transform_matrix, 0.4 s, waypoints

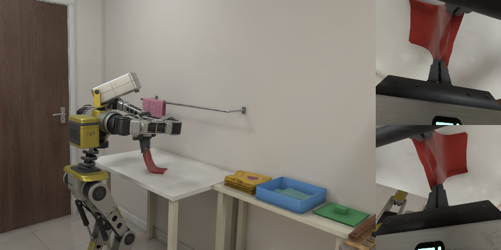R 322 -23 140, 7 -8 -99, 62 -78 10, 2. L 407 43 138, 6 -8 -99, -62 78 -10, 4. Base. Camera -897 -1727 649, 68 72 -16, 73 -68 4
right matrix: 0.784 0.617 0.068 0.322 0.621 -0.780 -0.078 -0.023 0.005 0.103 -0.995 0.140; gripper: 0.002
left matrix: -0.784 -0.618 0.060 0.407 -0.620 0.780 -0.082 0.043 0.004 -0.102 -0.995 0.138; gripper: 0.004
base: 0.000 0.000 0.000

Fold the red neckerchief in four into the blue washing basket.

right matrix: 0.661 0.738 0.138 0.348 0.751 -0.650 -0.116 -0.049 0.004 0.181 -0.984 0.199; gripper: 0.003
left matrix: -0.654 -0.745 0.131 0.422 -0.756 0.643 -0.120 0.032 0.005 -0.178 -0.984 0.201
